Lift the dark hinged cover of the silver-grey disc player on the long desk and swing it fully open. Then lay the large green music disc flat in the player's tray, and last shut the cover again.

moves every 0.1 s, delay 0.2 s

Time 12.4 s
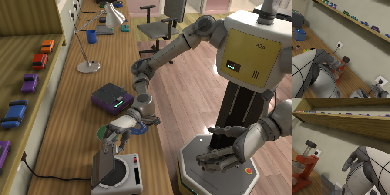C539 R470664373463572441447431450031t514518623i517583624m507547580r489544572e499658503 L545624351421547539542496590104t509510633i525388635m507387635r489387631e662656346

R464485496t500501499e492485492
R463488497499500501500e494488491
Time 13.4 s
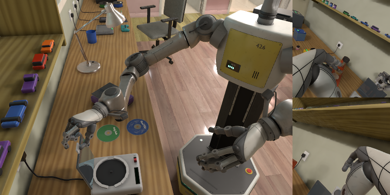C539 R441653370462570439449429451031t514518623i517583624m507547580r489544572e493647498 L545624351421547539542496590104t509510633i525388635m507387635r489387631e662656345

R504500504500501499500t500502500
R510500506501501499500t500502501 L500499501
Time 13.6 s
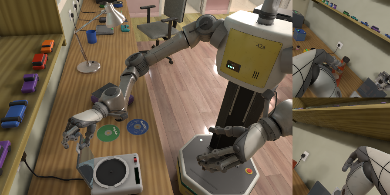C539 R441653370462569439449429452032t514517623i517583624m507547580r489544572e493647498 L545624351421547539542496590104t509510633i525388635m507387635r489387631e662656345

R520501511502501498500
R528502517504502496500
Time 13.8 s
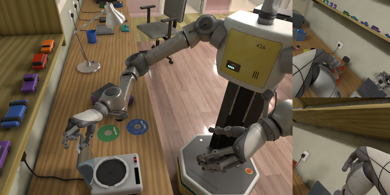C539 R441653370462570439448430452032t514517623i517583624m507547580r489544572e493647498 L545624351421547539543496590104t509510633i525388635m507387635r489387631e662656345

R529507527506503493500t500499500e494492522
R526514535507503492500e494491528 L501499501
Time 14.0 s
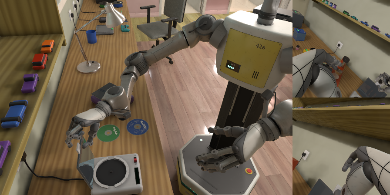C539 R445654372463571441446431451030t514519623i517583624m507547580r489544572e493647501 L545624351421548539543496590104t509510633i525388635m507387635r489387631e661656345

R517521540508503491500e496492531
R508524542509504490500e497492531
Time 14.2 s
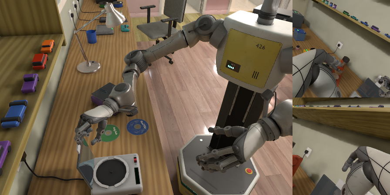C539 R451655377465575444442436450030t514519624i517583624m507547580r489544572e491646506 L545624351421547539543496590104t509510633i525388635m507387635r489387631e662656345

R504526543509504490500e498491531
R504526543508504491500e500492531
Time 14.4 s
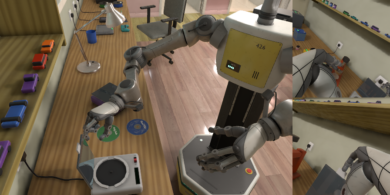C539 R456660386468580449437442448031t514518623i517583624m507547580r489544572e491644513 L545624351421547539543496590104t509510633i525388635m507387635r489387631e662656345

R504525543508504491500e500489529
R504526543509504491500
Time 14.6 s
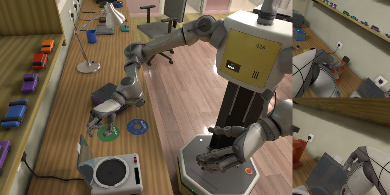C539 R457666396473585455431451447031t514518623i517583624m507547580r489544572e491642520 L545624351421547539543496590104t509510633i525388635m507387635r489387631e661656345

R503526543509504491500
R503525542508504491500
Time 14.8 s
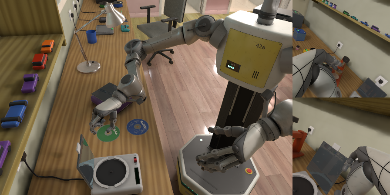C539 R458672405478589461426458447031t514518623i517583624m507547580r489544572e491640528 L545624351421547539543496590104t509510633i525388635m507387635r489387631e661656345

R503525542508504491500
R504525542508503490500
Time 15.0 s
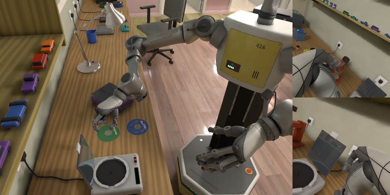C539 R459678415483593467422467447031t514518623i517583624m507547580r489544572e492638534 L545624351421547539543496590104t509510633i525388635m507387635r489387631e661656345

R504525541508503491500
R503526538508504492500e503489517
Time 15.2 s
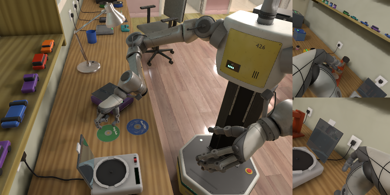C539 R460684424488596473419475447031t514518623i517583624m507547580r489544572e493636540 L545624351421547539543496590104t509510633i525388635m507387635r489387631e661656345

R502529531507504493500e502493511
R502531524506503493500e503502505
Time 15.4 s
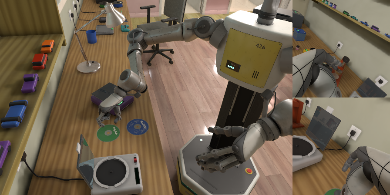C539 R461690433495597478416484448031t514518623i517583624m507547580r489544572e494634546 L545624351421547539543496590104t509510633i525388635m507387635r489387631e661656345

R501531515505502495500e503508500
R501529508503501497500
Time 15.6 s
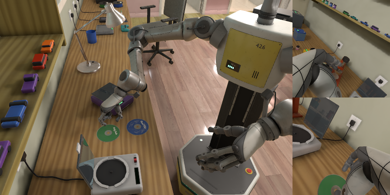C539 R461697441500599483414491450031t514518623i517583624m507547580r489544572e495632549 L545624351421547539543496590104t509510633i525388635m507387635r489387631e661656345

R501521504502501498500
R502513501
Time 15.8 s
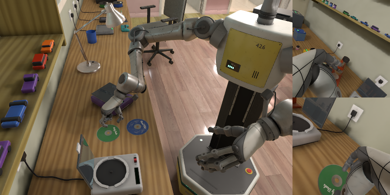C539 R462704445504599487413497451031t514518623i517583624m507547580r489544572e495633550 L545624351421548539542496590104t509510633i525388635m507387635r489387631e661656346

R502506500
hold
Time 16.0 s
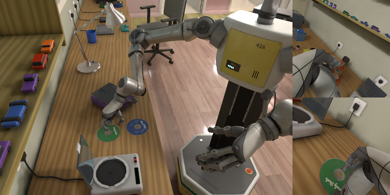C539 R462709446506599488412499452031t514518623i517583624m507547580r489544572e496636549 L545624351421548539543496590104t509510633i525388635m507387635r489387631e661656346

hold
hold
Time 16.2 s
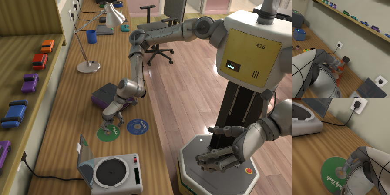C539 R462711446506599489412500452031t514518623i517583624m507547580r489544572e496637549 L545624351421548539543496590104t509510633i525388635m507387635r489387631e661656346

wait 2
R501498499
hold
R501499500
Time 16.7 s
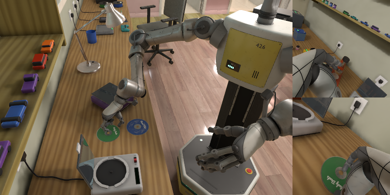C539 R462711446506599489412500452031t514518623i517583624m507547580r489544572e497637549 L545624351421548539543496590104t509510633i525388635m507387635r489387631e661656346

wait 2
R502501501
R503504502
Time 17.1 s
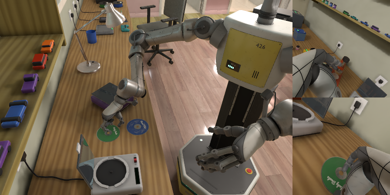C539 R462711445506599489412500452031t514518623i517583624m507547580r489544572e496637549 L545624351421548539543496590104t509510633i525388635m507387635r489387631e661656346

R503505501
R502505501
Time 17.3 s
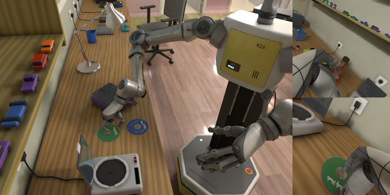C539 R462711445506599489412500452031t514518623i517583624m507547580r489544572e497637549 L545624351421548539543496590104t509510633i525388635m507387635r489387631e661656346

R501504501
R501503500
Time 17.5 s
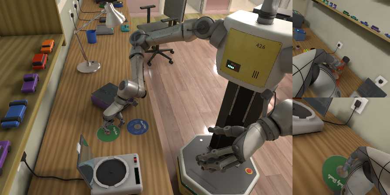C539 R463713446506599489412500452031t514518623i517583624m507547580r489544572e497638549 L545624351421548539543496590104t509510633i525388635m507387635r489387631e661656346

hold
hold
